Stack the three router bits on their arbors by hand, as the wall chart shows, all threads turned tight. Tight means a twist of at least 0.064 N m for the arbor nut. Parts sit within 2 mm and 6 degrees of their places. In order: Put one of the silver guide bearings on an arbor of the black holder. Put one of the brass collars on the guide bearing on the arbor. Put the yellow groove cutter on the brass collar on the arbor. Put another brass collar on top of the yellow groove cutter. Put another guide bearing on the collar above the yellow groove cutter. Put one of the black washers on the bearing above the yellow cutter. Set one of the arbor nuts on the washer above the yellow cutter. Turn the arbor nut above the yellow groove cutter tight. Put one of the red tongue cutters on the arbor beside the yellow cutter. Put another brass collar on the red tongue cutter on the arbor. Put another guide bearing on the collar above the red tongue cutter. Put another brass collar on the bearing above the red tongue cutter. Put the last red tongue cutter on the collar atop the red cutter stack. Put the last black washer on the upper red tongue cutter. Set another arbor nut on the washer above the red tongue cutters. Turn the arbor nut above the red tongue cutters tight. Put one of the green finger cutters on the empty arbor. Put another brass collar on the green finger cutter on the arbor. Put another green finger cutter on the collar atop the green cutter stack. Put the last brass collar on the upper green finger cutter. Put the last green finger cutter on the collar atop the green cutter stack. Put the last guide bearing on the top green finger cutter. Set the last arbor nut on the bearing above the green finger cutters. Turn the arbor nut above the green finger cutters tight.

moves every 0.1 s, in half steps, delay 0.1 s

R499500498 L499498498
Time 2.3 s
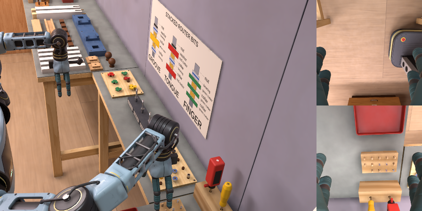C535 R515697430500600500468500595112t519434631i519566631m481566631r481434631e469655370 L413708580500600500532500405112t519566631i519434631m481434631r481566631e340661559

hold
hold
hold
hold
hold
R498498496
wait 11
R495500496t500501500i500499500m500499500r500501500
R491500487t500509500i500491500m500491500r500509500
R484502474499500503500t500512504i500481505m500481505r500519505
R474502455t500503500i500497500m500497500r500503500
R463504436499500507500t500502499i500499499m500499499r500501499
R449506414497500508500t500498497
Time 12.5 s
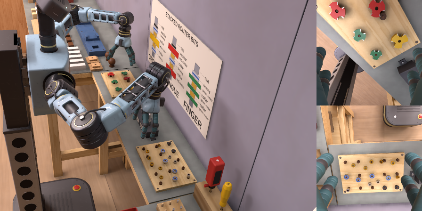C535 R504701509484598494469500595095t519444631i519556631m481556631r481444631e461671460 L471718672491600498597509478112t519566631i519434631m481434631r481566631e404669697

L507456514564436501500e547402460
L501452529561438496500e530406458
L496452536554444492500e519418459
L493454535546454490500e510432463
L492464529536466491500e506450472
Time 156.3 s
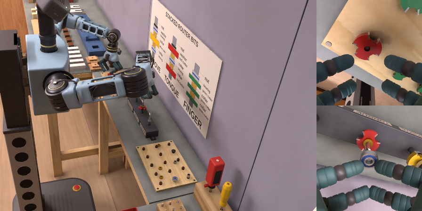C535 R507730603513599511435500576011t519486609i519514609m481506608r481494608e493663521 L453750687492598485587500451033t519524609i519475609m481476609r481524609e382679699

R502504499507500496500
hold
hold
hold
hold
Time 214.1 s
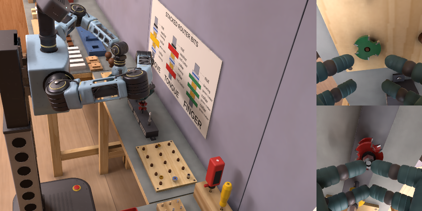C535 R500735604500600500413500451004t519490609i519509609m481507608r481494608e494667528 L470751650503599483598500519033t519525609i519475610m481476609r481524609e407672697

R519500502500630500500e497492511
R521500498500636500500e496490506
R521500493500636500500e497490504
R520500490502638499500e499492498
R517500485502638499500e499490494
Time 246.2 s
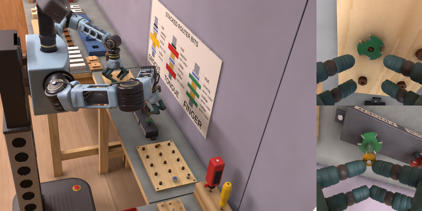C535 R516736580520597511440503580005t519489609i519511609m481507608r481494608e491663500 L464751669509598485586500551031t519523609i519476609m481477609r481523609e388678700

R505512488500570500500t500503498m500498499r500502499
R503512487500562500500t500503497i500496498m500497498r500503498
R502508490500542500500t500504497i500495497m500496498r500504498
Rt500502498i500497498m500498499r500502499
R499500498
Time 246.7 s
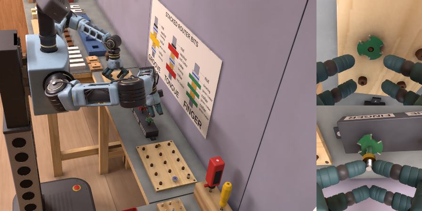C535 R517738577522597503475503597005t519489609i519511609m481506608r481494608e491662504 L464751669509598485586500551031t519523609i519476609m481477609r481523609e388678700

hold
hold
hold
R496514497501506497500 L499512498
R495526496501512497500 L499524498
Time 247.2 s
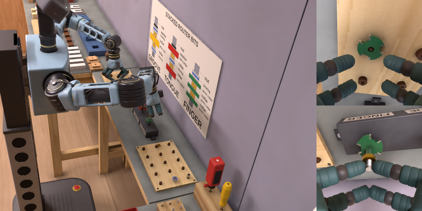C535 R517738577523597503476503597005t519489608i519511609m481506608r481494608e491662504 L464751669509598485586500551031t519523609i519476609m481477609r481523609e388678700

R497534495500516500500 L499528498500502500500
R497528495500516500500 L497524499
R498518496500512500500
hold
hold
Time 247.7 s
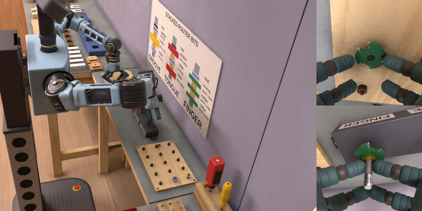C535 R517743577523597500486503599006t519489608i519511609m481506608r481494608e492664505 L464756669509598485586500550031t519523609i519476609m481477609r481523609e389678700

Rt500503499
Ri500496498m500497498r500503498 L499500498
Rt500504498i500495497
Rm500496497r500504497
Ri500494496m500495497r500505497
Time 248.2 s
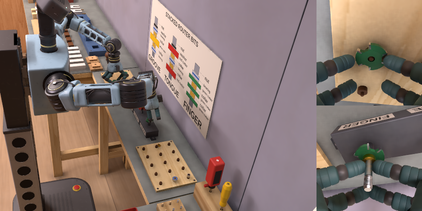C535 R517743577523597500486503599005t519489609i519511609m481506608r481494608e492664505 L464756669509598485586500551031t519523609i519476609m481477609r481523609e389678700

Rt500505497
Rt500504497m500496497r500504497 Lt500496500i500504500m500503500r500497500
Rt500502499i500498499m500498499r500502499 Lt500495500i500505500m500505500r500495500
Rt500499500i500501500m500501500r500499500 Lt500495500i500505500
Rt500497500i500503500m500503500r500497500 Lt500499500i500501500m500505501r500495501
Rt500495500i500505500m500505500r500495500 Lt500501500i500499500m500505501r500495501
Lt500499499i500501499m500501500r500499500
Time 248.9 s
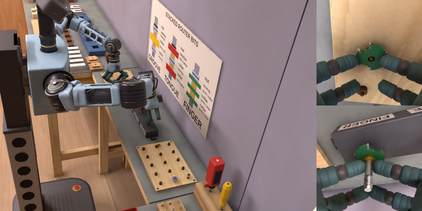C535 R517744577523597500486503599009t519487609i519512609m481508608r481492608e492664505 L464756669509598485586500551024t519519609i519479609m481482609r481518609e389678700

R499498498t500499500i500502500m500506500r500494500 Lt500496498i500505498m500502498r500498498
Li500506497m500502497r500498497
hold
Lt500497499m500502499r500498499
Lt500496498i500505498m500502499r500498499
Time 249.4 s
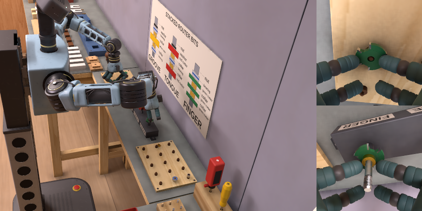C535 R517743577523597500486503599014t519485609i519515609m481514608r481486608e492664505 L464756669509598485586500551021t519518609i519481608m481485607r481515607e389678700

Li500506498m500502499r500498499
Lt500495498i500507497m500503499r500497499
Lm500503499r500497499
Lt500494497i500508496m500503499r500497499
R499494498 L499498498t500493497i500509496m500503499r500497499
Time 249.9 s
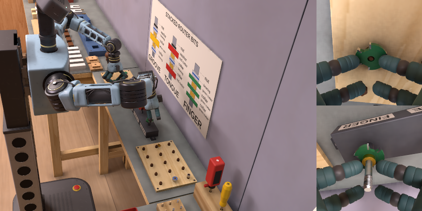C535 R517743577523597500486503599014t519485609i519515609m481514608r481486608e492664505 L464756669509598485586500551021t519518609i519481608m481489606r481511606e389678700

R499480498 L499490498
R499460498t500499500e494480496 L501478493
R498438496e490470494 L505462484
R499430494500506500500 L514452466t500494496i500510494
R502438486500518500500 L528450441500498500500
